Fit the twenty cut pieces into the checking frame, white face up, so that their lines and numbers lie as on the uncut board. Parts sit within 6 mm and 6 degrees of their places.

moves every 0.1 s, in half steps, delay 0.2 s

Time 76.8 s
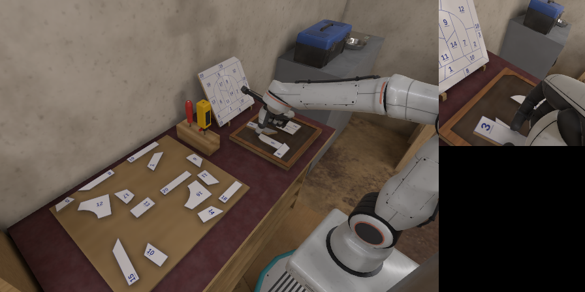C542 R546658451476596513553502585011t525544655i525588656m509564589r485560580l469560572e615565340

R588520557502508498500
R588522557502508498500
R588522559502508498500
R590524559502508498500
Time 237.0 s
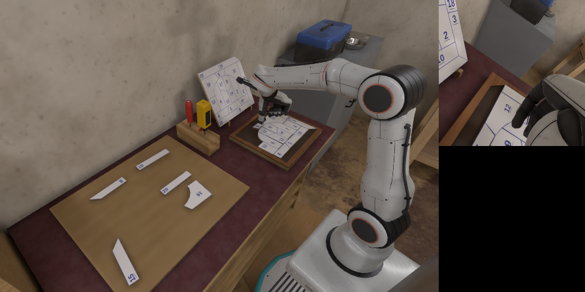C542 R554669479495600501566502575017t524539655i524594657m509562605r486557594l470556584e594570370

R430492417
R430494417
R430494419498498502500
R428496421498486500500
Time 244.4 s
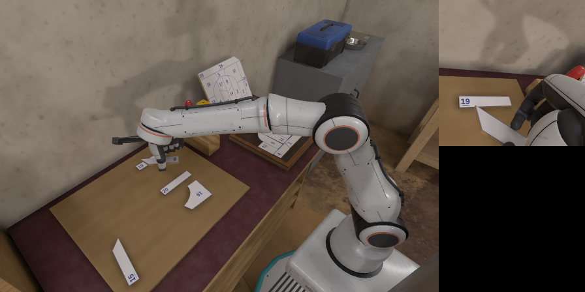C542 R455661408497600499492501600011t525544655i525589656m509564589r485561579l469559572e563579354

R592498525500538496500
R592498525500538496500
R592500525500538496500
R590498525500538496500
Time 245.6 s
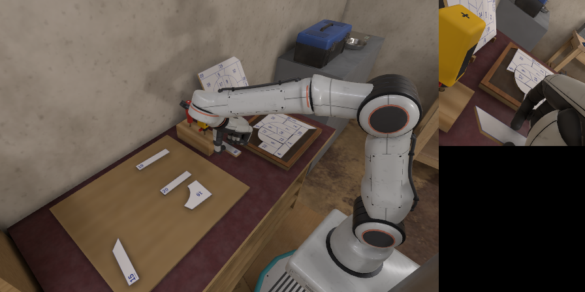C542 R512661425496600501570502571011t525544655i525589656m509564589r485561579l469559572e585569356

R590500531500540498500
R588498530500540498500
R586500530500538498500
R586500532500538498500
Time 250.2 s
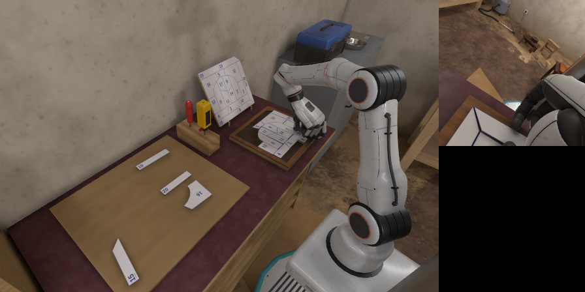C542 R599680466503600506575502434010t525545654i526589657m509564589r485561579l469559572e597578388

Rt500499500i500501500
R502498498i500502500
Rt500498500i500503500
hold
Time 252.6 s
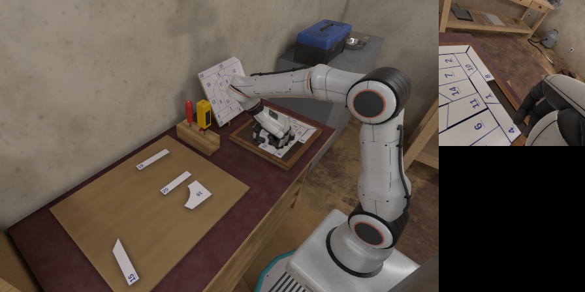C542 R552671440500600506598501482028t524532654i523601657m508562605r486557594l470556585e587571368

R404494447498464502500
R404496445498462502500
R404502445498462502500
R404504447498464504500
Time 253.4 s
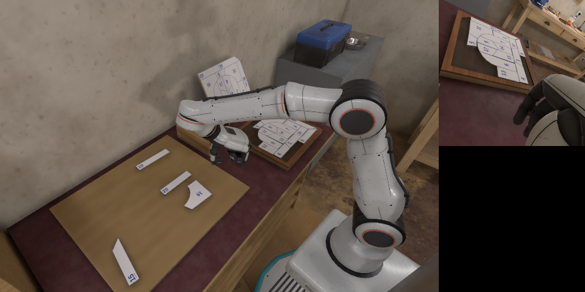C542 R509670415498600502593501537028t524532654i523601657m508562605r486557594l470556585e573575359

R410526445498464502500
R415532450498466504500
R437532461498476504500
R462528477
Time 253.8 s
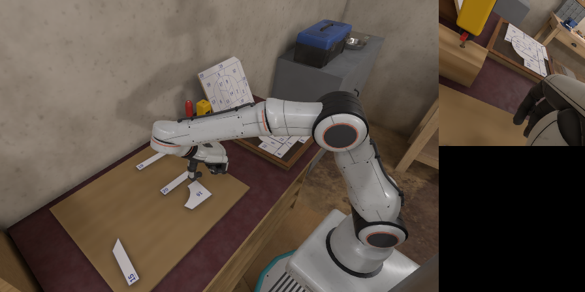C542 R489675403500600501579500561028t524532654i523601657m508562605r486557594l470556585e562580355

R483518491500498504500
hold
hold
hold
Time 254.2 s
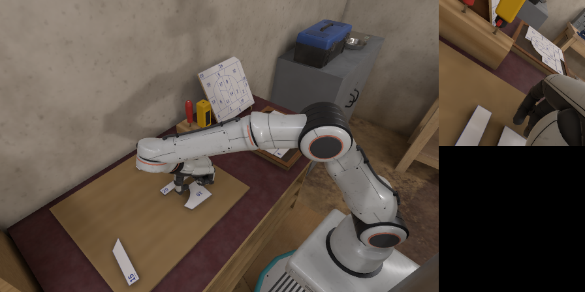C542 R479681396499600501572500569028t524532654i523601657m508562605r486557594l470556585e556584353

hold
hold
R504498502
hold
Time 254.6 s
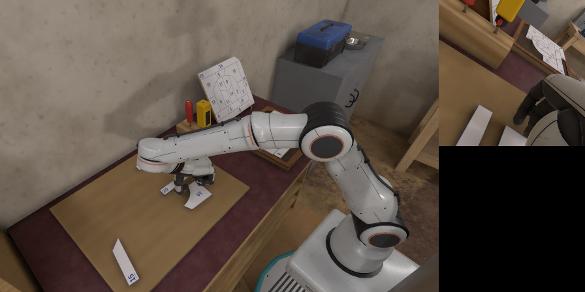C542 R479681396498600500572501569028t524532654i523601657m508562605r486557594l470556585e557584353

R504498502
hold
hold
hold
R502504498
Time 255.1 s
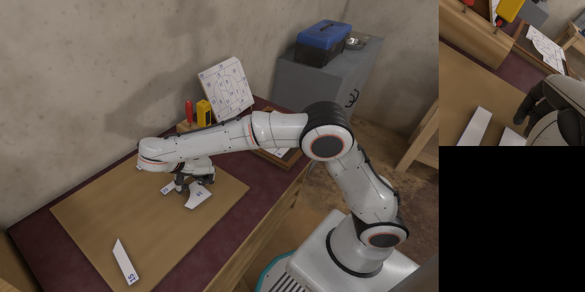C542 R479681397498600500572501569028t524532654i523601657m508562605r486557594l470556585e557583353

R502508498
R504512498
R504512500
hold
R502500500
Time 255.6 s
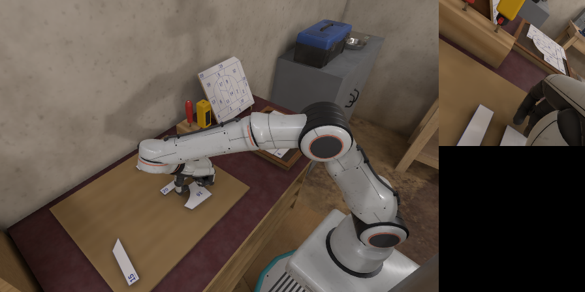C542 R479682397498600500572501569028t524532654i523601657m508562605r486557594l470556585e556584353

Rt500506500i500498500
Rt501508500i501492500
Ri501490500
R502500500i501495500
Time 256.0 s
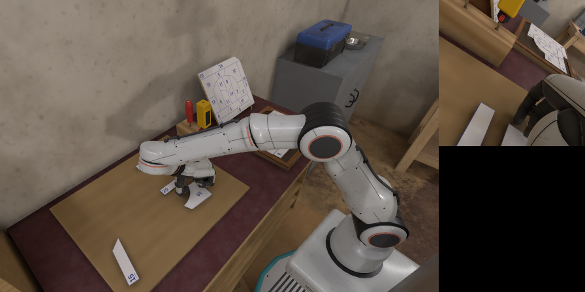C542 R479684397498600500572501569027t523533654i523601657m508562605r486557594l470556585e556584353

Rt500503499i501496498m500500499r500500499l500500499
Rt500508497i501493496m500500495r500500496l500500496
Rt501512495i502489494l501500496
Rt501514495i502487494m500500495r500500496l501501496
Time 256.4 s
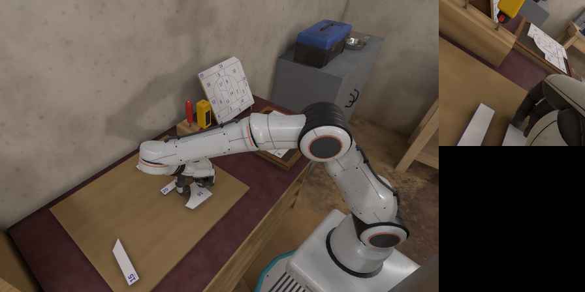C542 R479683397498600500572501569020t524537655i524595657m509562605r486557593l470556584e556584353

Rt500509497i501491496m501500496r500500496l501501496
Rt501507497i501493497m501500496r500501496
Rt501506498i501494498m500500496r500501496l500501497
R502496500m500500496r500501496l500501497
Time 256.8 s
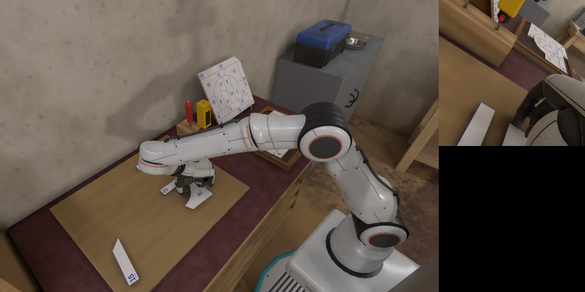C542 R479684397498600500572501569020t524537654i524596656m509562598r486557588l470557579e556584353

R502478500m500500496r500501496l500501497
R502456502500498500500t500506498m500500496r499501497l500501497
R504436506500488500500
R503428510500476500500m500501497r499502498l500501498
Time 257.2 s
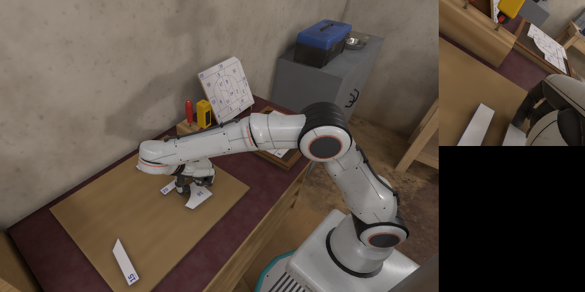C542 R479682397498600500572501569021t524537654i524596656m509562593r486558583l470558575e557584353

R503426514498468500500m500502498
R501430518500464500500t501508497i501492497r500502499
R502436522500462500500t501510497i501491497r500502499
R502436524500462500500t501511496i502489496
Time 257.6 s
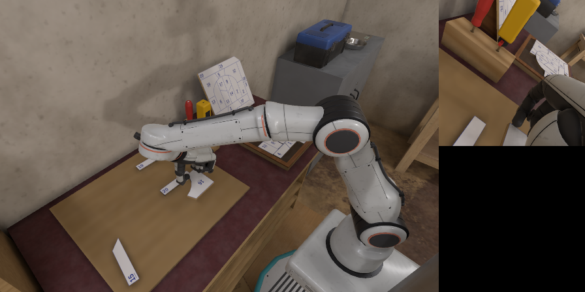C542 R479668399498600499560502580021t524537654i524596656m509563589r486559580l469559572e564579352

R502436528500462500500t501513495i502488495
R504438530500462502500t501515495i502487495
R504440532500464502500
R506440534502464502500t501516494i502485494
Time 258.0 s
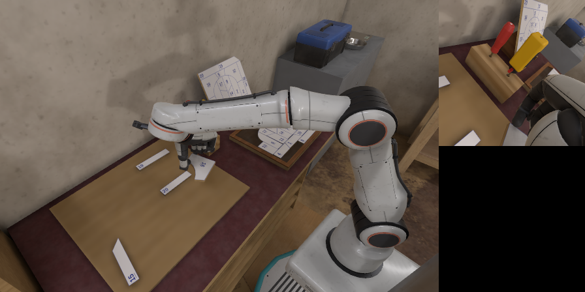C542 R479654404499600499535502594021t524537654i524595656m509564589r486561579l469559572e573573352

R505444538502462502500
R505446540500462502500
R505446544500462502500
R507446545500464502500
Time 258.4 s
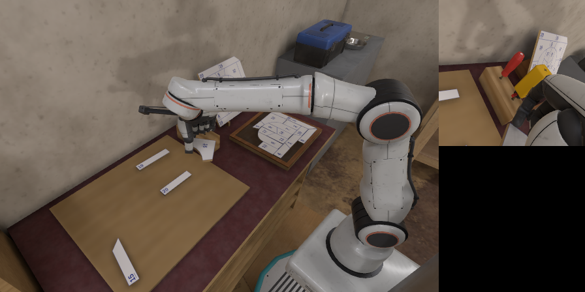C542 R479641412499600498507502600021t524537655i524596656m509564589r486561579l469559572e583570352

R509450547500464502500
R509452549500462502500
R510454551500462502500
R512454549500464502500
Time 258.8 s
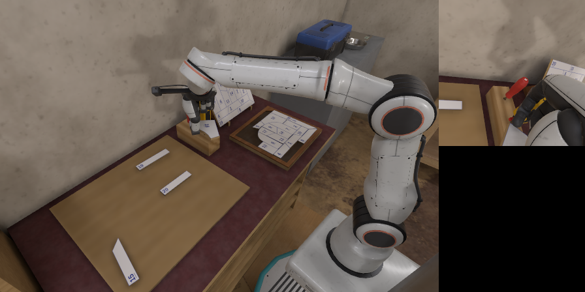C542 R480630421500600498478502598021t524537655i524596656m509564589r486561579l469559572e589568353

R516456551500464502500
R518458551500462504500
R524464550500464504500
R531472544500468502500
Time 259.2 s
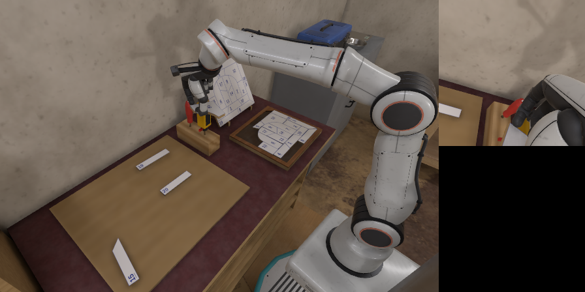C542 R482620432501600498452502587021t524537655i524596656m509564589r486561579l469559572e591568355

R536484533500470502500
R541496517500472502500
R550508504500472502500
R554522496500468502500
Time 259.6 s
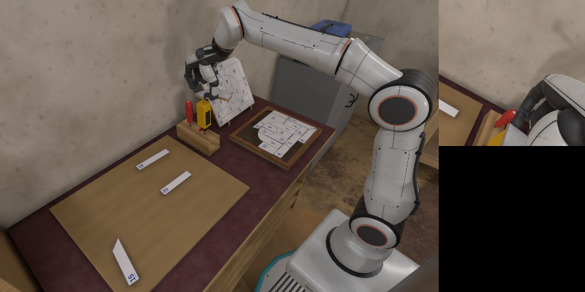C542 R488615442500600498431502572021t524537655i524596656m509564589r486561579l469559572e593568358

R557532490500464500500
R555538486500462500500
R553542486498462500500
R551542490498462500500
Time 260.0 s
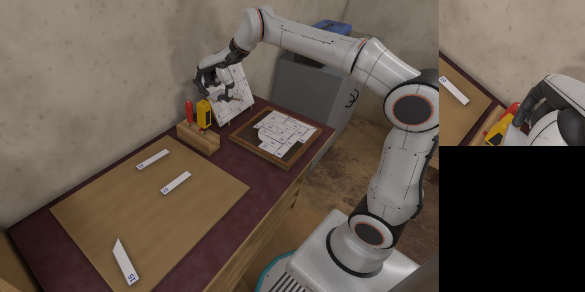C542 R499619442500600498415501553021t524537655i524596656m509564589r486561579l469559572e600566355

R551546494498462500500
R550546496498462500500
R548546501498462500500
R548546505498462500500
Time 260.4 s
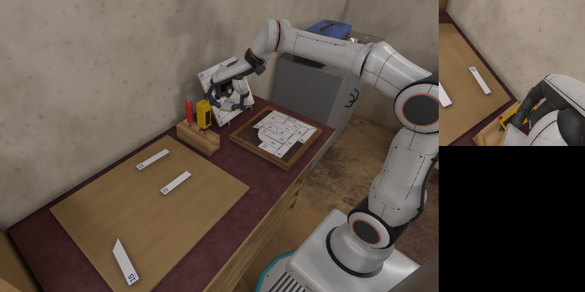C542 R510629440501600499404501527021t524537655i524596656m509564589r486561579l469559572e604565354

R549548510498462498500
R547548513498462498500
R545548517498462498500
R545548519498462498500
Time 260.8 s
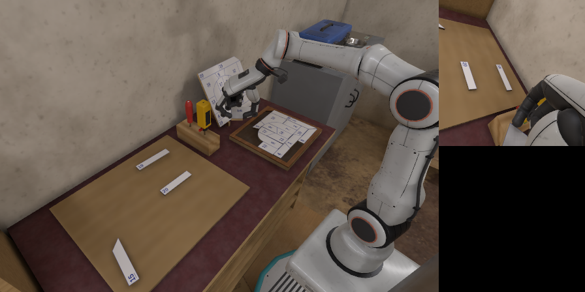C542 R520639441501600499400501499021t524537655i524596656m509564589r486561579l469559572e603566358

R545546521498462498500
R543548521498462498500
R540550523498462498500
R540552523498462498500
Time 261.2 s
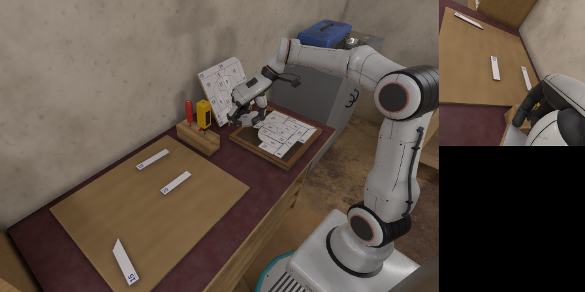C542 R529649445501600500404501471021t524537655i524596656m509564589r486561579l469559572e600568367

R538552523498462498500
R535554521498462498500
R529558520500462498500
R525558518500464498500
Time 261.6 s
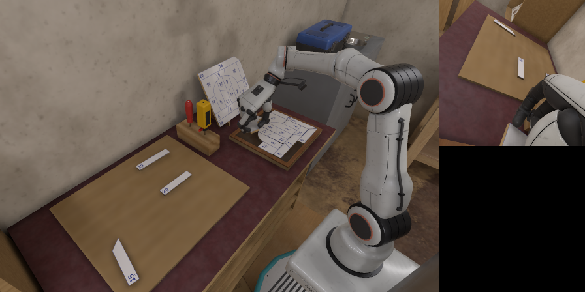C542 R538660450501600500417500445021t524537655i524596656m509564589r486561579l469559572e598573379

R517548511500474496500
R510538505500486496500
R504520500500494498500
Rt501512496i502489497
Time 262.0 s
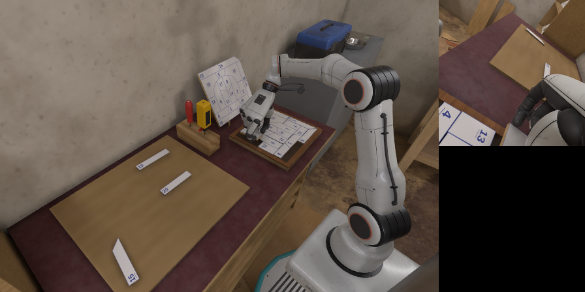C542 R543672454501600500433501426021t524537655i524596656m509564589r486561579l469559572e594579390

R500498498t500508497i501493498
hold
hold
hold
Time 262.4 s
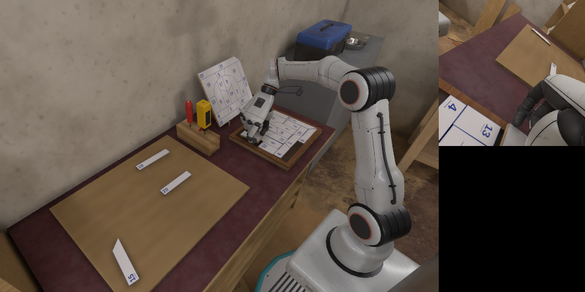C542 R543675455502600500435501424021t524537655i524596657m509564589r486561579l469559572e594580391

R500498496
hold
hold
hold
R504506496503500508500
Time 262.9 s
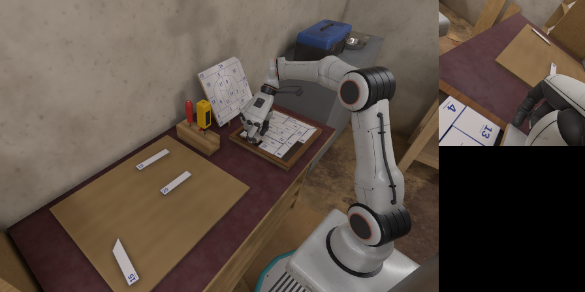C542 R543675454502600500435502424021t524537655i524596657m509564589r486561579l469559572e594580391

R506512496507502515500
R508512497505502512500t501508497i501492497
R506510498503502508500t501510497i501491497
R502510498t501509497i501492497
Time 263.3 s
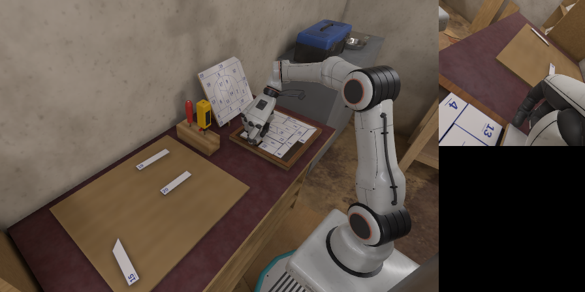C542 R543677454496600503434499425021t524537655i524596657m509564589r486561579l469559572e595579389

R502506498502500502500t501508497i501493497
R502504498
R502504498
R502502500
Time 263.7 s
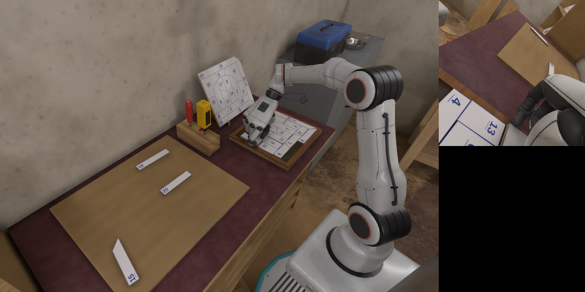C542 R544679454493600504434499425021t524537655i524596657m509564589r486561579l469559572e596578389

R504500502
R504500500
R502502498
R500502498498500496500
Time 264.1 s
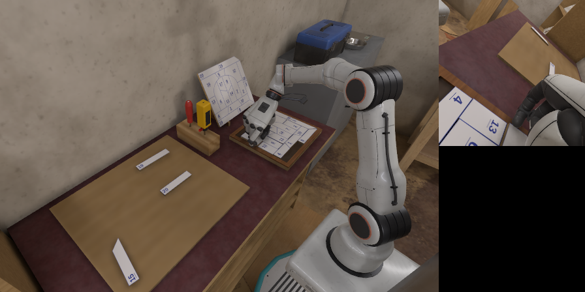C542 R544680455493600504434499425021t524537655i524596657m509564589r486561579l469559572e596578389

R498500500497500490500
hold
Rt501506498i501495498
R502498496t500502499i500498499
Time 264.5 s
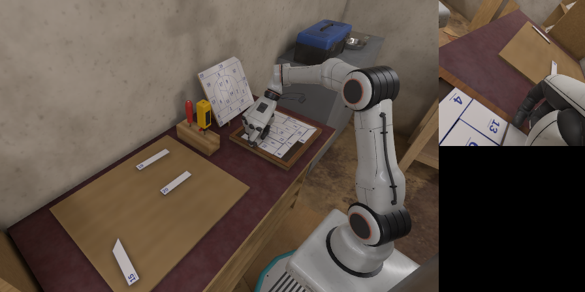C542 R544680455498600502434500425021t524537655i524596657m509564589r486561579l469559572e595579390

Rt500499500i500501500
Rt500498500
Rt500497500i500503500
Rm500498506r500498505l501498505
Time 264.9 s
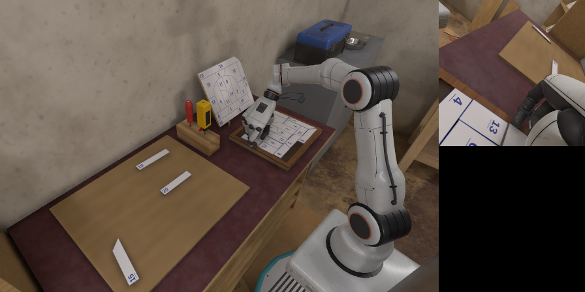C542 R544680454498600502434500425022t524537655i524596657m509564589r486561579l469559572e595579390

Rm500497510l500498505
Rm500498511r500498509l501497508
Rm500500509r500498507l500499505
Rm500501506r500500505l500500504
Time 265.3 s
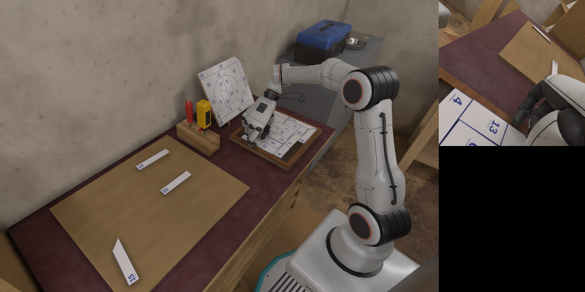C542 R544680454498600502434500425025t524534655i524599657m509561597r486559584l469557577e595579390

Rr500500503l501500502
Rm500500502r500500503l501499503
Rl501500502
R500496498r500499502l500500502
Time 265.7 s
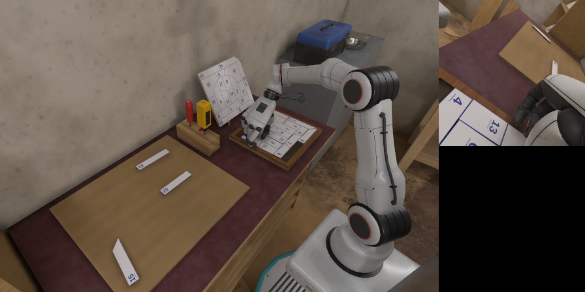C542 R544680454498600502434500425025t524534655i524599657m509562604r486558591l469556582e595579390

R495482492
R485468481
R467462460
R446466436t500504500i500497500
